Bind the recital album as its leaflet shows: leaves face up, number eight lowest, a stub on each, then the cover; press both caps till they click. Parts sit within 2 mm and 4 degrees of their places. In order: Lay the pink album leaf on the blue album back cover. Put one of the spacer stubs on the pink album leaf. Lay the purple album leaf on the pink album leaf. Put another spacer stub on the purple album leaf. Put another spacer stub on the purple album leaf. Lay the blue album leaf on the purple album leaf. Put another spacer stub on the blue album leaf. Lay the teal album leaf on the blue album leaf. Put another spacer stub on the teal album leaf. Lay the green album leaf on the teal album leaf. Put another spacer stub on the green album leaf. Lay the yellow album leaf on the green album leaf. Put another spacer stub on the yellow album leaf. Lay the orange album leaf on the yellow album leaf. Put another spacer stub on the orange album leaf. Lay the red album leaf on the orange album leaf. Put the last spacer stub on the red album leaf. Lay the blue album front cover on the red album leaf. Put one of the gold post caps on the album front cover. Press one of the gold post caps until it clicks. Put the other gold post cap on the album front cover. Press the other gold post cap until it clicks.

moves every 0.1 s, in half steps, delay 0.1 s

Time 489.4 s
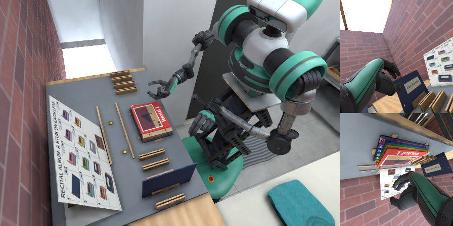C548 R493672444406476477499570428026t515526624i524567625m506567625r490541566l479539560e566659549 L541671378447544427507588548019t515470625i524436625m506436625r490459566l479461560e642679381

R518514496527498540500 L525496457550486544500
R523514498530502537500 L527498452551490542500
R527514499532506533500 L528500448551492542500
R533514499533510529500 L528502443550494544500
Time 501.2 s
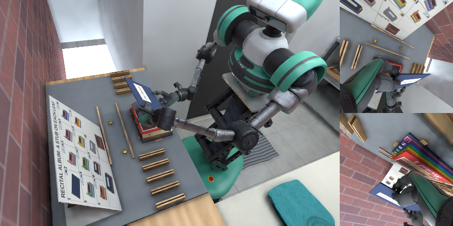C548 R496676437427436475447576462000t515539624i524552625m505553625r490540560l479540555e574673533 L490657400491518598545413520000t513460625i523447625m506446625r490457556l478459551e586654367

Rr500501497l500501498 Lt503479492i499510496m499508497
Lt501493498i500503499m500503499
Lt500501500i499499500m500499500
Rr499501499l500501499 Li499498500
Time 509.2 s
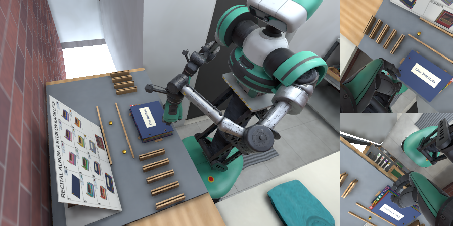C548 R517686461418547467541588522012t515533624i524560625m506560625r490541566l478539560e578672537 L513673403495576565498435576016t515468624i524438626m506437625r490460566l479461560e587637351

L462502448499554523500
L454506449498560524500
L450512454497562525500
L447520456492560527500
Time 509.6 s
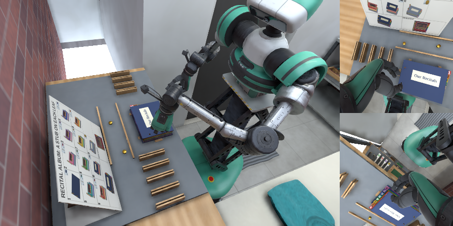C548 R517686461418547467541588522012t515533624i524560625m506560625r490541566l478539560e578672537 L504675393509577563539439569025t515473624i524433626m506433625r490460566l479461560e589635348

L443526461490558527500
L443530466484558527500
R500496500 L441532473480558528500e478496518
L440530477478556529500
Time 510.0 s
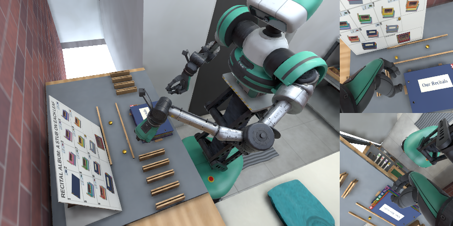C548 R517686461418547467541588522012t515533624i524560625m506560625r490541566l478539560e578672537 L493682384520585549576455547025t515473624i524432626m506433625r490460566l479461560e586634351

L441530479475556529500
L442530483472554529500
L444530487471552530500
L446532490471550530500
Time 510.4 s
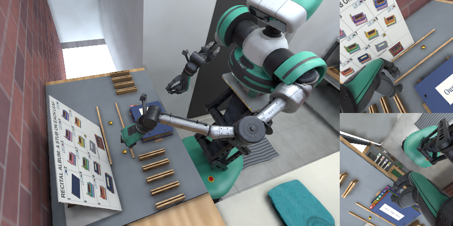C548 R517686461418547467541588522012t515533624i524560625m506560625r490541566l478539560e578672537 L480689379517596524597479516025t515473624i524432626m506433625r490460566l479461560e580634356

L451534492471546530500
L462534495477534525500
L476532498484520515500
L490520501491510508500
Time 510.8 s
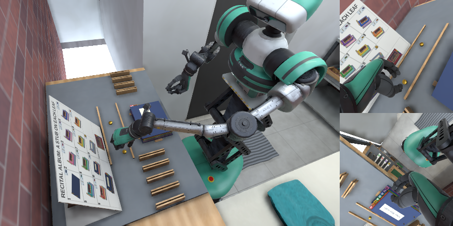C548 R517686461418547467541588522012t515533624i524560625m506560625r490541566l478539560e578672537 L470697376502600502599498488025t515473624i524432626m506433625r490460566l479461560e576635363

hold
hold
L500498500
hold
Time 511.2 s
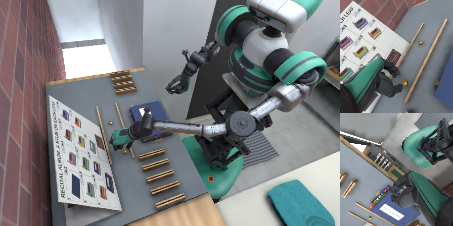C548 R517686461418547467541588522012t515533624i524560625m506560625r490541566l478539560e578672537 L469699376500600500599500485025t515473624i524432626m506433625r490460566l479461560e576636364

hold
hold
L501518501
L503536500
L503540500
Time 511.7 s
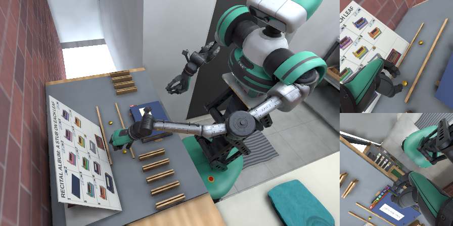C548 R517686461418547467541588522012t515533624i524560625m506560625r490541566l478539560e578672537 L469700376500600500599500485025t515473624i524432626m506433625r490460566l479461560e575637365

R500498500 L501534501
L501526501
L501518501
L501508501
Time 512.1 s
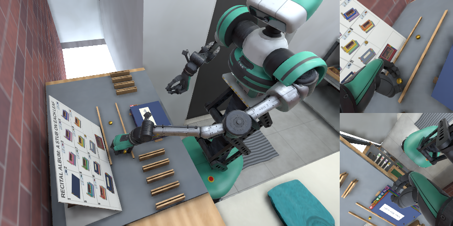C548 R517686461418547467541588522012t515533624i524560625m506560625r490541566l478539560e578672537 L469709376500600500599500486025t515473624i524432626m506433625r490460566l479461560e575640369

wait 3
Lt500501501i500499500
hold
hold
Lt501495500i500506500m500505500
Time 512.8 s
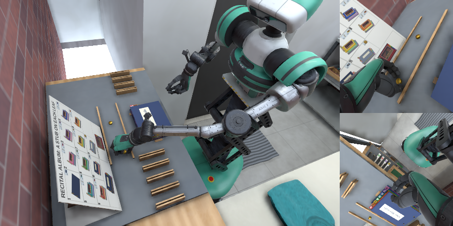C548 R517686461418547467541588522012t515533624i524560625m506560625r490541566l478539560e578672537 L469709376500600500599500486025t514473625i524432626m506433625r490460566l479461560e574640369

Lt501494500i500506500
Li500506500m500505500
L501506499t501493500i500506500m500505500
Lt501492499i500506500m500505500
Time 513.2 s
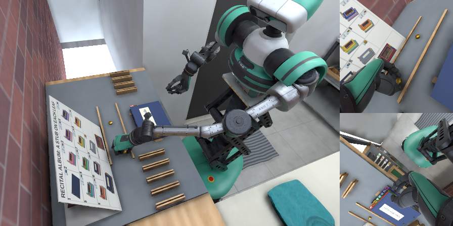C548 R517686461418546467541588522012t515533624i524560625m506560625r490541566l478539560e578672537 L469709376500600500599500486017t514471625i524439626m506438625r490460566l479461560e574640369

Lt500491499i500506500m500505500
Lt500490499i500506500m500506500
Lt501493498i499502499m500501499
Lt501489497i499503498m500503498r500500499l500500499
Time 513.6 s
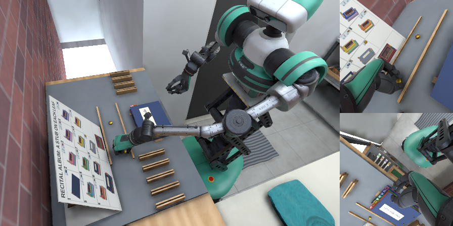C548 R517686461418546467541588522012t515533624i524560625m506560625r490541566l478539560e578672537 L469709376500600500599500486011t514470626i525445626m506443627r490460566l479461560e574640369

Lt502484495i498504498m500504497r500500497l500500497
Lt502482495i499505498m500505498
Lr500500497l501500497
Li499506498m499505498r500500497
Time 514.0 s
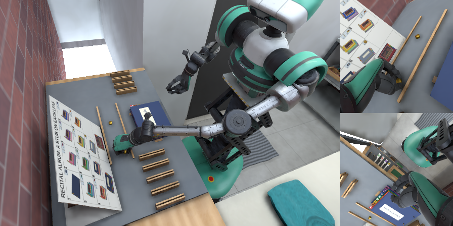C548 R517686461418546467541588522012t515533624i524560625m506560625r490541566l478539560e578672537 L469709376500600500599500486010t515469625i524445625m506443625r490460563l479461557e574640369

Ll501499498
Lr500500497l500500498
hold
Lr500499497l500500498
L500496500
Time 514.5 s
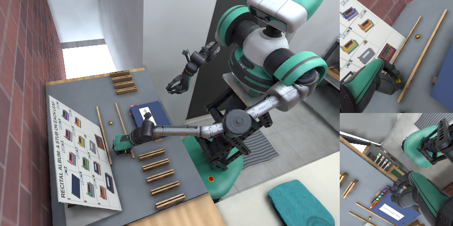C548 R517686461418546467541588522012t515533624i524560625m506560625r490541566l478539560e578672537 L469709376500600500599500486010t515469625i524445625m506443625r490460560l479461554e574640369

L500478500
L506458503501500501500m500507497r500499498l500499499
L521446513503500500500e524490455
L546446525504500502500
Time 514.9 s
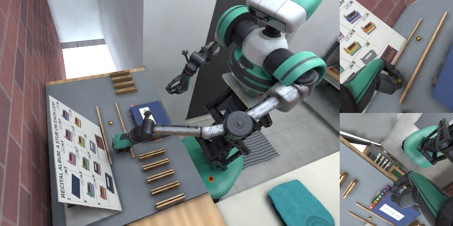C548 R517686461418547467541588522012t515533624i524560625m506560625r490541566l478539560e578672537 L469705377500600500599500485009t515467625i524445626m506442626r490459557l479460553e576639366

L573454538504500502500t501486496r499499499l500499499
L592466550501494499500
L599474563500486497500
L585486566497484497500
